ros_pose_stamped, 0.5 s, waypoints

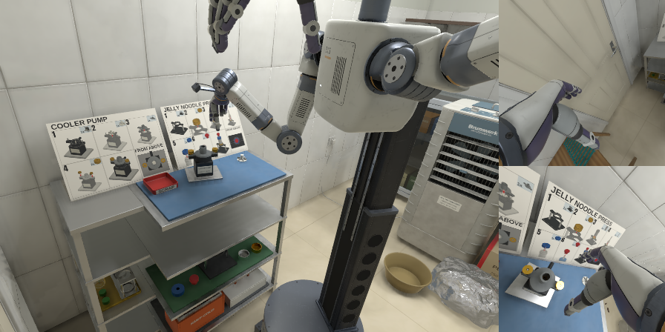R 409 -398 256, 0 0 -100, 6 -100 0, 96, tips 15 -12 123, 23 106 124, 6 106 125, -10 40 66, -21 39 60. L 442 400 646, 0 0 -100, -100 0 0, 96, tips 15 12 123, 21 -106 124, 4 -106 125, -13 -107 122, -28 -104 102. Camera 548 763 676, -22 -86 -47, -97 22 6
right_pose: {position: {x: 0.4094, y: -0.3984, z: 0.2556}, orientation: {x: 1.000, y: 0.029, z: 0.001, w: 0.001}}
right_gripper: {position: 0.0960}
right_thumb: {thumb_x: 0.0151, thumb_y: -0.0122, thumb_z: 0.1230}
right_index: {index_x: 0.0232, index_y: 0.1056, index_z: 0.1243}
right_middle: {middle_x: 0.0061, middle_y: 0.1063, middle_z: 0.1253}
right_ring: {ring_x: -0.0101, ring_y: 0.0399, ring_z: 0.0660}
right_little: {little_x: -0.0211, little_y: 0.0385, little_z: 0.0598}
left_pose: {position: {x: 0.4423, y: 0.4002, z: 0.6461}, orientation: {x: 0.707, y: -0.707, z: 0.000, w: 0.000}}
left_gripper: {position: 0.0960}
left_thumb: {thumb_x: 0.0150, thumb_y: 0.0120, thumb_z: 0.1231}
left_index: {index_x: 0.0211, index_y: -0.1057, index_z: 0.1242}
left_middle: {middle_x: 0.0040, middle_y: -0.1062, middle_z: 0.1253}
left_ring: {ring_x: -0.0125, ring_y: -0.1069, ring_z: 0.1215}
left_little: {little_x: -0.0281, little_y: -0.1044, little_z: 0.1022}

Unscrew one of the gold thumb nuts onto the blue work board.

right_pose: {position: {x: 0.4101, y: -0.3981, z: 0.2300}, orientation: {x: 0.992, y: -0.128, z: 0.000, w: -0.001}}
right_gripper: {position: 0.0605}
right_thumb: {thumb_x: 0.0151, thumb_y: 0.0103, thumb_z: 0.1243}
right_index: {index_x: 0.0237, index_y: 0.0805, index_z: 0.1255}
right_middle: {middle_x: 0.0061, middle_y: 0.0841, middle_z: 0.1253}
right_ring: {ring_x: -0.0102, ring_y: 0.0400, ring_z: 0.0657}
right_little: {little_x: -0.0208, little_y: 0.0385, little_z: 0.0599}
